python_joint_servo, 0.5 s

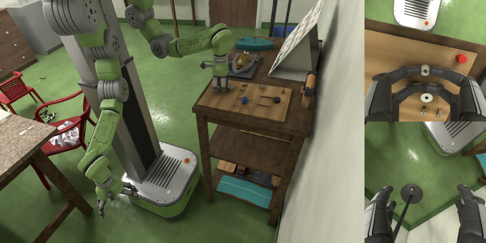R joints 68 -36 41 76 150 98 29, 175 -430 690, 0 0 -100, 60 80 0, 126, tips 18 -74 147, 18 74 147, -18 74 147, -18 -74 147. L joints -6 -34 58 86 123 144 49, 388 167 869, 0 0 -100, -18 98 0, 11, tips 18 13 130, 18 -14 130, -18 -6 129, -18 6 129. Torso joints 735. Base. Camera 692 -651 1483, -42 61 -67, 88 45 -14
right.servo_j([1.183, -0.620, 0.714, 1.333, 2.618, 1.715, 0.512])
right.gripper.move(0.126)
right.move_thumb(0.018, -0.074, 0.147)
right.move_index(0.018, 0.074, 0.147)
right.move_middle(-0.018, 0.074, 0.147)
right.move_ring(-0.018, -0.074, 0.147)
left.servo_j([-0.098, -0.585, 1.019, 1.505, 2.148, 2.515, 0.859])
left.gripper.move(0.011)
left.move_thumb(0.018, 0.013, 0.130)
left.move_index(0.018, -0.014, 0.130)
left.move_middle(-0.018, -0.006, 0.129)
left.move_ring(-0.018, 0.006, 0.129)
torso.move(0.735)
base.move(0.000, 0.000, 0.000)

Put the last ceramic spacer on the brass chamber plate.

left.servo_j([-0.089, -0.610, 1.097, 1.481, 2.097, 2.579, 0.799])
left.gripper.move(0.000)
left.move_thumb(0.018, 0.006, 0.126)
left.move_index(0.018, -0.001, 0.124)
left.move_middle(-0.018, 0.004, 0.123)
left.move_ring(-0.018, -0.004, 0.123)
